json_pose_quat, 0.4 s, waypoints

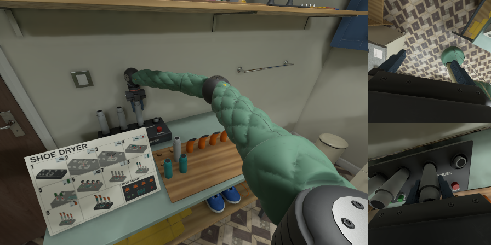R 1015 -326 192, -2 0 -100, -16 -99 0, 40. L 528 693 539, 0 0 -100, 0 -100 0, 110. Base. Head -35 33. Camera 135 -48 664, 68 -49 -54, -58 -81 1
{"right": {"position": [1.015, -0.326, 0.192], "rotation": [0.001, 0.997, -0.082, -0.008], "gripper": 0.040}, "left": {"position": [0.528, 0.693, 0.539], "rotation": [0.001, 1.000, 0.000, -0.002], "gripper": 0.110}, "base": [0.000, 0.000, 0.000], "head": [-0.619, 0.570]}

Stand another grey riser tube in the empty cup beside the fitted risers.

{"right": {"position": [1.015, -0.326, 0.172], "rotation": [0.001, 0.997, -0.082, -0.007], "gripper": 0.029}, "left": {"position": [0.527, 0.693, 0.539]}, "head": [-0.618, 0.570]}
